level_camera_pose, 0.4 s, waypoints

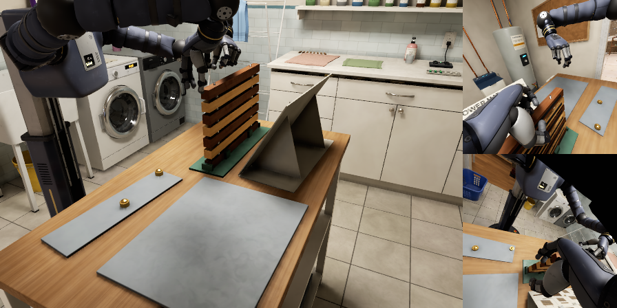R -93 223 812, -1 100 0, -56 0 83, 40, tips 15 19 124, 23 74 126, 6 74 125, -10 40 66, -22 39 59. L -49 246 1077, -29 86 -43, -49 25 83, 19, tips 17 -23 107, 17 -71 108, 6 -44 74, -10 -40 66, -22 -39 59. Base. Camera 550, -1 46 89, 100 1 0
R477556453499600500444500583040t500500500i500500500m500500500r500500500l500500500 L488561519471586457451525583019t500500500i500500500m500500500r500500500l500500500 B500500500

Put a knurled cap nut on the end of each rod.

R477556454499600500444499583040m500501500r500501499 L488562520471585457451525583019r500500499 B500500450
